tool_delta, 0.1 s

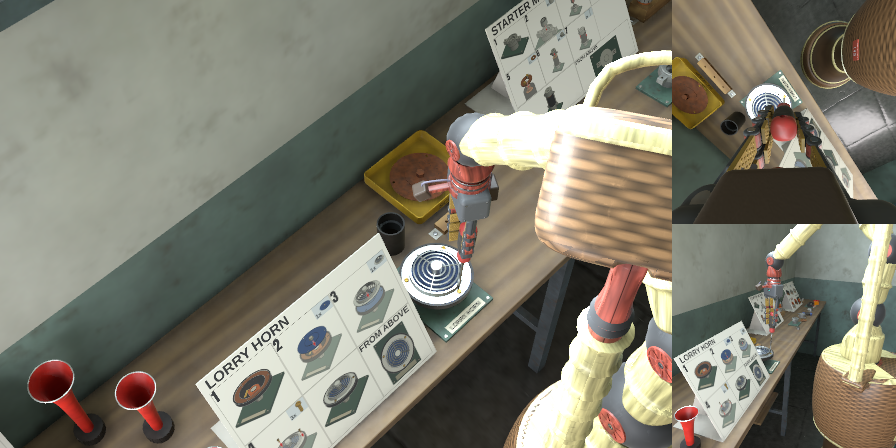R 136 1296 867, -1 100 0, 17 0 -99, 30. Base. Camera 1552, -6 82 58, 100 7 0

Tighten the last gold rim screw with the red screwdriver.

R500501500500500447470 B500500500
